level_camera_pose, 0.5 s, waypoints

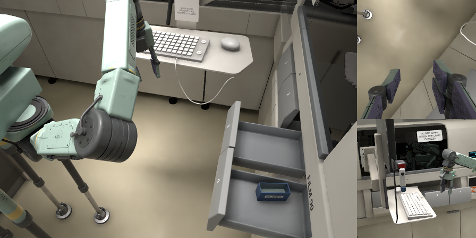R -106 466 636, 13 99 0, 92 -12 36, 45. Camera 1568, -1 73 68, 100 2 0
R474616409513599500592488536045

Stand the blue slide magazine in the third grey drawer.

R501623385521598499596479479045
